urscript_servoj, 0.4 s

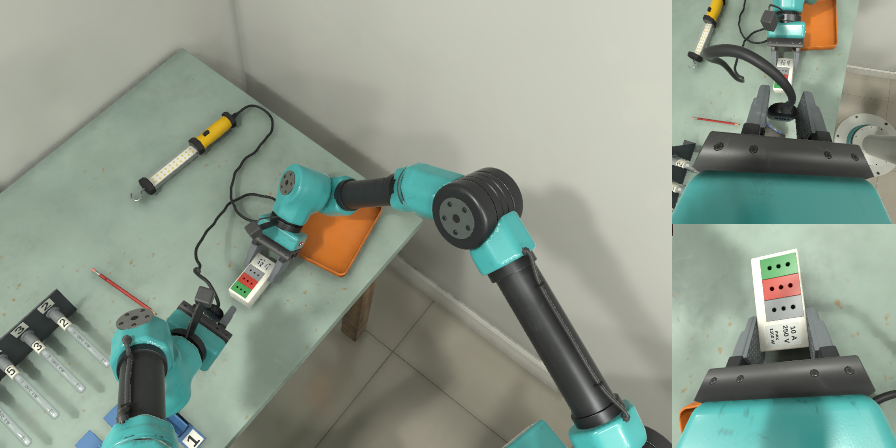R joints -1 67 75 -148 -60 -129, 704 27 23, -27 72 -64, 93 36 0, 50. L joints 1 26 107 62 32 48, 604 166 219, 47 -69 -55, -89 -38 -27, 34. Camera 210 231 1240, 36 -28 -89, -58 -82 3
servoj([-0.0178, 1.1651, 1.3132, -2.5746, -1.0440, -2.2485]) # right
rq_move(120) # right
servoj([0.0183, 0.4478, 1.8669, 1.0869, 0.5593, 0.8347]) # left
rq_move(162) # left

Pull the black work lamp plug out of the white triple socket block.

rq_move(44) # right
servoj([0.0185, 0.4475, 1.8671, 1.0891, 0.5595, 0.8318]) # left
rq_move(255) # left
